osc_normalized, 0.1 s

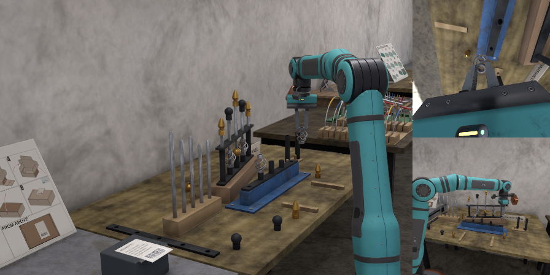R 606 -456 969, 0 -1 -100, 84 54 0, 20. Base. Camera -493 1232 1410, 67 -70 -23, -73 -68 -3

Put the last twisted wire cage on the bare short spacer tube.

[0.026, 0.138, 0.017, 0.006, -0.002, 0.026, 0.99, 0.000, 0.000, 0.000]
